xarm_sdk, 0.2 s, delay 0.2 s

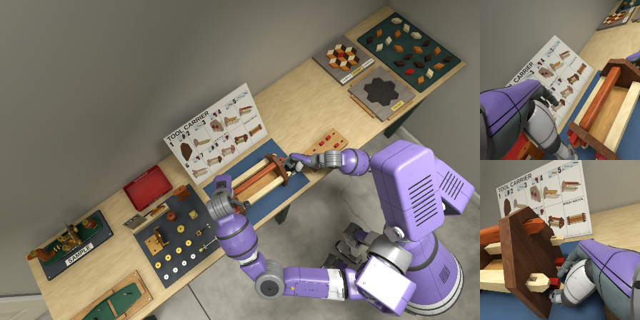R 535 -36 38, 21 74 -64, 95 -31 -6, 15, tips 15 26 124, 15 68 125, 7 44 67, -10 40 62. L 633 216 243, 0 0 -100, -71 70 0, 60, tips 15 4 124, 15 -98 125, 6 -43 74, -10 -40 66. Base. Camera 342 384 1349, 28 -24 -93, -79 -61 -8
right.set_servo_cartesian([535.4, -36.0, 37.9, -175.0, -50.2, 68.0])
right.set_gripper_position(132)
right.move_thumb(15.3, 26.0, 124.4)
right.move_index(15.3, 67.5, 125.3)
right.move_middle(6.9, 44.1, 67.4)
right.move_ring(-10.0, 40.5, 61.9)
left.set_servo_cartesian([632.8, 216.2, 242.9, -179.9, -0.1, -134.8])
left.set_gripper_position(527)
left.move_thumb(15.2, 3.7, 124.2)
left.move_index(15.3, -98.1, 125.3)
left.move_middle(6.1, -43.5, 74.3)
left.move_ring(-9.9, -40.1, 66.4)
base.move(0.0, 0.0, 0.0)

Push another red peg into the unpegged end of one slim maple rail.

right.set_servo_cartesian([530.3, -53.1, 50.5, -175.0, -50.3, 68.0])
right.set_gripper_position(129)
right.move_thumb(14.7, 26.1, 124.4)
right.move_index(15.2, 67.9, 125.1)
right.move_middle(5.9, 43.7, 73.6)
right.move_ring(-10.0, 40.0, 65.7)
left.set_servo_cartesian([632.6, 216.4, 242.9, -180.0, -0.1, -134.8])
left.move_thumb(15.6, 3.7, 124.0)
left.move_middle(6.1, -43.5, 74.4)
left.move_ring(-9.9, -40.1, 66.5)
